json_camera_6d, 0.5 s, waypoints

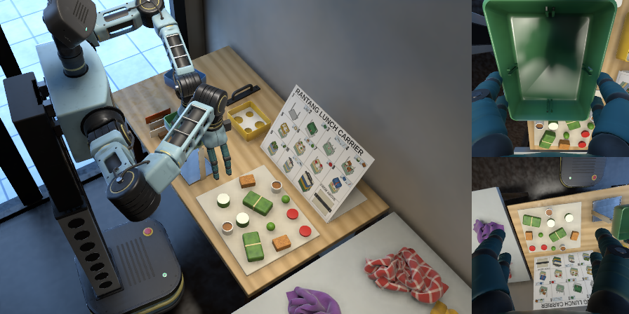R -63 -3 1384, 0 63 78, -41 -71 57, 112, tips 19 -66 131, 19 66 131, -19 66 131, -19 -66 131. L -153 -99 1711, -4 57 82, 84 -43 34, 112, tips 19 65 130, 19 -68 130, -19 -68 130, -19 66 130. Base. Camera 2312, 0 -63 -78
{"right": {"position": [-0.063, -0.003, 1.384], "rotation": [-0.912, 0.318, -0.258, -0.409, -0.712, 0.570], "gripper": 0.112, "thumb": [0.019, -0.066, 0.131], "index": [0.019, 0.066, 0.131], "middle": [-0.019, 0.066, 0.131], "ring": [-0.019, -0.066, 0.131]}, "left": {"position": [-0.153, -0.099, 1.711], "rotation": [-0.546, -0.700, 0.460, 0.837, -0.430, 0.339], "gripper": 0.112, "thumb": [0.019, 0.065, 0.130], "index": [0.019, -0.068, 0.130], "middle": [-0.019, -0.068, 0.130], "ring": [-0.019, 0.066, 0.130]}, "base": [0.000, 0.000, 0.000]}

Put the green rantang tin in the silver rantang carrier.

{"right": {"position": [-0.063, -0.003, 1.384], "rotation": [-0.912, 0.318, -0.258, -0.409, -0.712, 0.571], "gripper": 0.112, "thumb": [0.019, -0.066, 0.131], "index": [0.019, 0.066, 0.131], "middle": [-0.019, 0.066, 0.131], "ring": [-0.019, -0.066, 0.131]}, "left": {"position": [-0.151, -0.091, 1.719], "rotation": [-0.554, -0.675, 0.487, 0.832, -0.432, 0.347], "gripper": 0.101, "thumb": [0.019, 0.050, 0.134], "index": [0.019, -0.042, 0.136], "middle": [-0.019, -0.042, 0.136], "ring": [-0.019, 0.043, 0.135]}, "base": [0.000, 0.000, 0.000]}
